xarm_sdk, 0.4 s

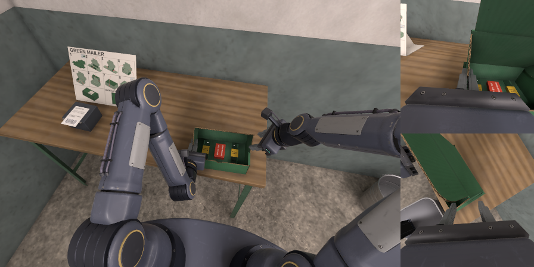R 471 -121 985, 36 38 -85, 88 -45 16, 52. L 473 113 911, 97 2 -23, 2 -100 1, 2. Base. Head 10 54. Camera 45 13 1581, 58 10 -81, 17 -98 0
right.set_servo_cartesian([470.6, -121.2, 985.5, 169.1, -29.5, 68.2])
right.set_gripper_position(404)
left.set_servo_cartesian([473.1, 113.0, 911.4, 178.7, -76.8, 2.5])
left.set_gripper_position(17)
base.move(0.0, 0.0, 0.0)
head.move(10.0, 54.1)

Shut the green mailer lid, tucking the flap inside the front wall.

right.set_servo_cartesian([479.6, -124.1, 998.6, 178.3, -17.5, 87.8])
left.set_servo_cartesian([473.2, 112.6, 911.3, 178.5, -76.9, 2.7])
left.set_gripper_position(0)
base.move(0.0, 0.1, 0.0)
